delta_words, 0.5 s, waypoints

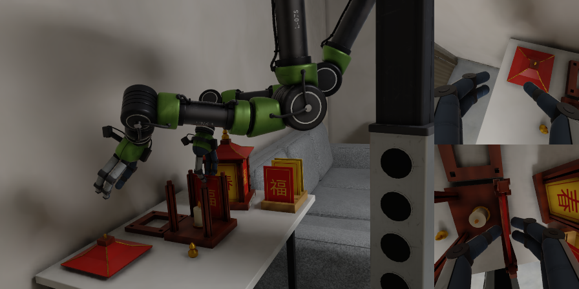R -61 331 1151, -1 99 16, 48 -14 87, 14, tips 0 -16 145, 12 15 147, -12 15 147. L -273 251 853, -57 82 8, 27 10 96, 51, tips 0 35 146, 12 -34 146, -12 -34 147. Base. Camera 1299, -2 19 98, 100 8 0

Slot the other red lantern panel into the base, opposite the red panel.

R right 4 up 33 tipleft 1 close 1t500500500i500500500m500500500 L right 0 open 1t500500500i500500501m500499500 B500500500
